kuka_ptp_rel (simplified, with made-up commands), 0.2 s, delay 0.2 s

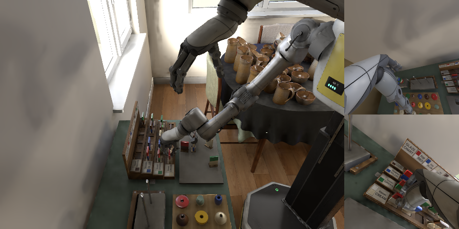R joints 16 23 -22 93 -5 -75 55, 645 -325 70, 3 -2 -100, 89 -45 3, 1, tips 16 37 134, 17 61 136, 7 49 68, -11 47 60. L joints 114 31 -72 71 -100 87 -115, 648 -89 599, 0 0 -100, -100 0 0, 104, tips 9 10 133, 25 -112 135, 6 -113 135, -11 -113 131. Torso joints 865. Base. Camera 898 335 888, -30 -71 -64, -91 41 -3

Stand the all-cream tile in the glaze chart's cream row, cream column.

R: GRIP(8.1)
R: SET_middle({middle_x 0.0, middle_y -1.0, middle_z 4.7})
R: SET_ring({ring_x 0.0, ring_y -0.6, ring_z 3.4})
